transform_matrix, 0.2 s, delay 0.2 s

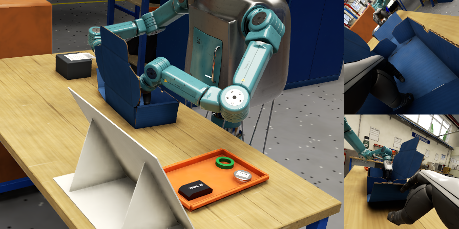R 389 -272 64, -23 67 -71, 58 68 45, 36, tips 15 12 124, 16 83 126, 6 43 74. L 422 40 17, 0 2 -100, -18 98 2, 20, tips 16 -21 124, 16 -68 124, 6 -43 72. Base. Camera 1207 1557 765, -48 -78 -40, -87 48 9
right matrix: -0.783 0.576 -0.234 0.389 0.302 0.682 0.666 -0.272 0.543 0.451 -0.708 0.064; gripper: 0.036; thumb: 0.015 0.012 0.124; index: 0.016 0.083 0.126; middle: 0.006 0.043 0.074
left matrix: -0.983 -0.183 0.004 0.422 -0.183 0.983 0.022 0.040 -0.008 0.021 -1.000 0.017; gripper: 0.020; thumb: 0.016 -0.021 0.124; index: 0.016 -0.068 0.124; middle: 0.006 -0.043 0.072
base: 0.000 0.000 0.000

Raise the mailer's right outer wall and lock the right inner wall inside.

right matrix: -0.974 0.218 -0.058 0.397 0.099 0.646 0.757 -0.207 0.203 0.732 -0.651 0.086; index: 0.016 0.084 0.126
left matrix: -0.983 -0.181 -0.004 0.421 -0.181 0.983 0.035 0.041 -0.002 0.036 -0.999 0.011; gripper: 0.023; thumb: 0.015 -0.020 0.124; index: 0.015 -0.073 0.125; middle: 0.006 -0.043 0.073
